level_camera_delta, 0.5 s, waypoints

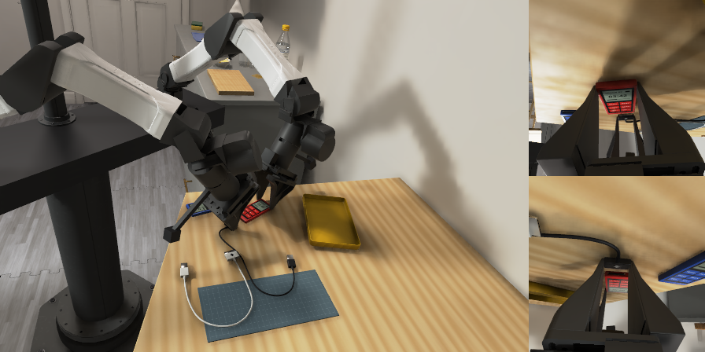R -8 512 587, 42 81 40, -69 0 72, 25. L 74 512 681, -37 84 -39, 72 0 -69, 39. Camera 526, 7 54 84, 99 -13 0

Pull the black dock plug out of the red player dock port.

R486494494498502508490 L500500500499498500490
